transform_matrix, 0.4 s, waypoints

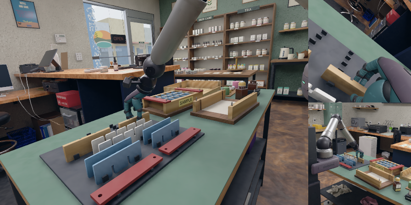R 662 175 53, 0 0 -100, 100 -5 0, 22, tips 15 28 124, 24 66 125, 6 66 125, -10 40 66, -21 39 60. Base. Camera 178 621 291, 62 -74 -26, -78 -63 -8
matrix: 0.051 0.999 -0.002 0.662 0.999 -0.051 -0.002 0.175 -0.002 -0.002 -1.000 0.053; gripper: 0.022; thumb: 0.015 0.028 0.124; index: 0.024 0.066 0.125; middle: 0.006 0.066 0.125; ring: -0.010 0.040 0.066; little: -0.021 0.039 0.060
base: 0.000 0.000 0.000

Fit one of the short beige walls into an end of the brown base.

gripper: 0.010; thumb: 0.015 0.035 0.124; index: 0.024 0.057 0.125; middle: 0.006 0.059 0.125
